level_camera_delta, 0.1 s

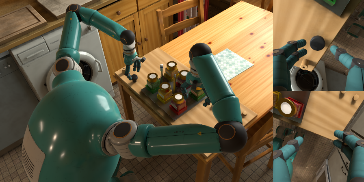R 156 794 680, 0 100 0, 89 0 -45, 66, tips 0 -42 145, 12 41 147, -12 41 147. L -121 925 1005, -1 100 1, -48 0 -88, 51, tips 0 35 145, 12 -34 147, -12 -33 147. Base. Camera 1747, -8 73 68, 99 11 0

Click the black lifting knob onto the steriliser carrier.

R500500500500500500501t500500500i500500500m500500500 L501508500500500500495t500496500i500504500m500505500 B500500500
